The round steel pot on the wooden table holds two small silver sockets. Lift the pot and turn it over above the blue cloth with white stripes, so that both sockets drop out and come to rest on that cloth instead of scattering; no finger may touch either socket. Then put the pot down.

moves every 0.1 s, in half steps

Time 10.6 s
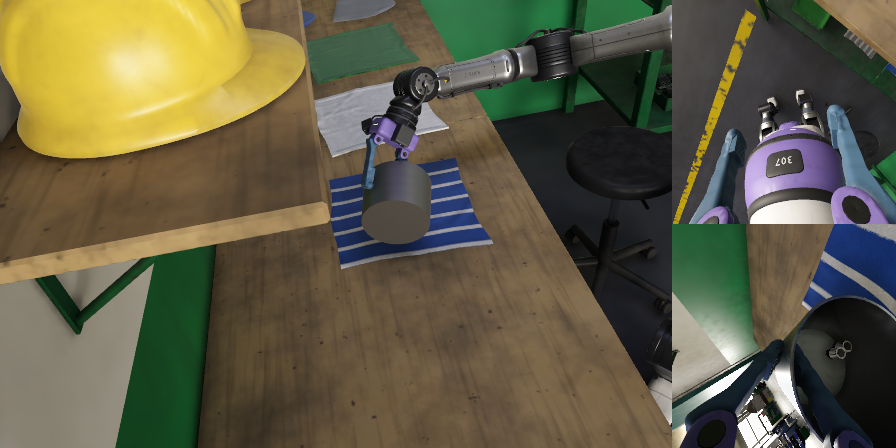C541 R489667467449557436572570505002e591647532 L644629395500600500423500564100e707587348

R502508518476498502500
R502508526470500503500
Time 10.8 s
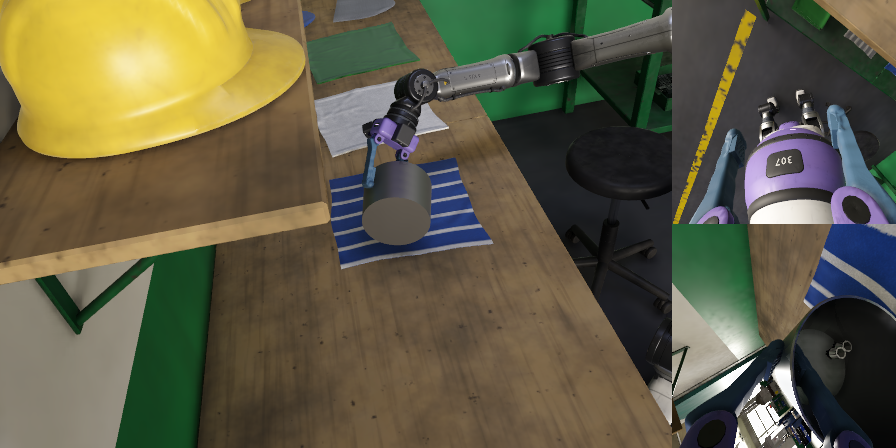C541 R490668468449551431571570499002e593651532 L644629395500600500423500564100e707587348

R503506530468500502500
R502500532468500502500
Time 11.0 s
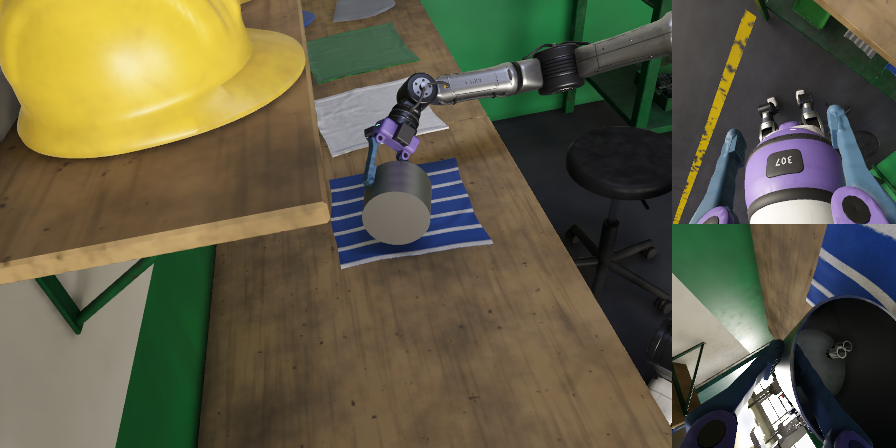C541 R490669472448541425570571490002e596656531 L644629395500600500423500564100e707587348

R502494532466500502500
R504494532466500502500
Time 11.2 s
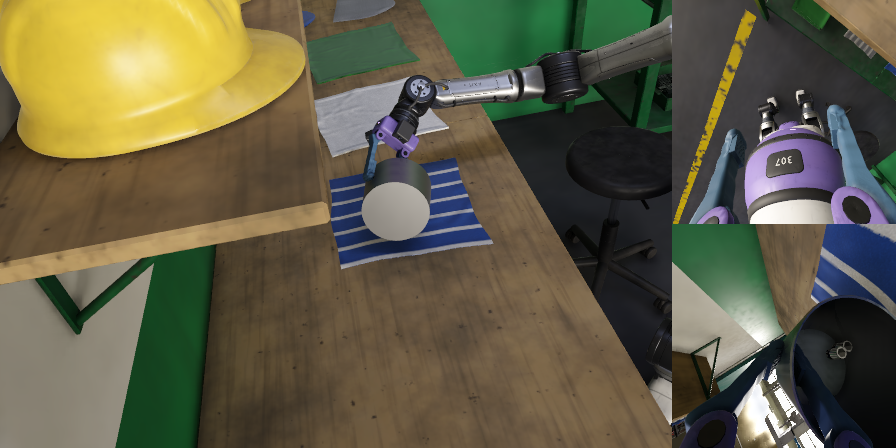C541 R490669476448531420569570481002e598661530 L644629395500600500423500564100e707587348

R502496532468502502500
R502496532468502502500
